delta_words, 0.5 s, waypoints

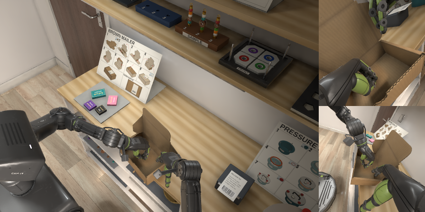R 16 950 471, -20 98 -4, -28 -2 96, 96, tips 15 -11 123, 22 104 125, 5 98 126, -10 40 66, -21 39 59. L -73 1060 603, 13 99 -6, -90 9 -42, 0, tips 14 -40 121, 24 -48 125, 4 -46 122, -10 -42 61, -21 -40 55. Base. Camera 1876, 0 75 66, 100 0 0

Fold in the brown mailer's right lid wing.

R right 13 up 3 near 11 tipnear 1 cw 5 tipleft 4 close 1t500504501i502497500m501503499l501499499 L left 4 down 13 away 1 tipleft 1t499501500i500500500m500494504r500500500l500499500 B500500500
